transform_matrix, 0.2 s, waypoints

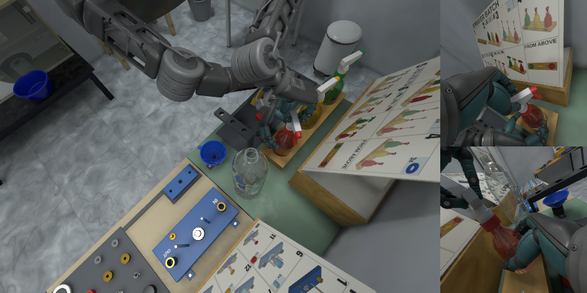R 598 -65 83, 89 -18 -42, -20 -98 0, 62, tips 15 7 125, 21 84 125, 3 85 126, -13 84 122. L 602 -63 218, 8 1 -100, -68 -73 -6, 10, tips 16 -32 124, 24 -57 126, 7 -58 125, -10 -43 56. Base. Camera 693 -392 710, -34 24 -91, 73 68 -9
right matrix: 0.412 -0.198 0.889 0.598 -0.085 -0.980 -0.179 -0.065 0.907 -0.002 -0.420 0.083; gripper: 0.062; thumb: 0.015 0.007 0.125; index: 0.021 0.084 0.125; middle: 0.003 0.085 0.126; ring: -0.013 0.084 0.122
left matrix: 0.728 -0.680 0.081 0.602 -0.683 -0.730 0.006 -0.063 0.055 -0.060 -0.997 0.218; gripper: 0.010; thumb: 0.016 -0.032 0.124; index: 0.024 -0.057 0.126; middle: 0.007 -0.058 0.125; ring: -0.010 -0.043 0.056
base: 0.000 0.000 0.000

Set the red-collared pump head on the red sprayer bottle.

right matrix: 0.412 -0.197 0.890 0.597 -0.084 -0.980 -0.178 -0.065 0.907 -0.001 -0.420 0.083; gripper: 0.047; thumb: 0.017 0.032 0.122; index: 0.021 0.071 0.125; middle: 0.004 0.077 0.125; ring: -0.012 0.080 0.121
left matrix: 0.503 -0.861 0.080 0.601 -0.864 -0.504 0.007 -0.064 0.034 -0.073 -0.997 0.216; gripper: 0.000; thumb: 0.019 -0.055 0.116; index: 0.021 -0.042 0.120; middle: 0.006 -0.049 0.120
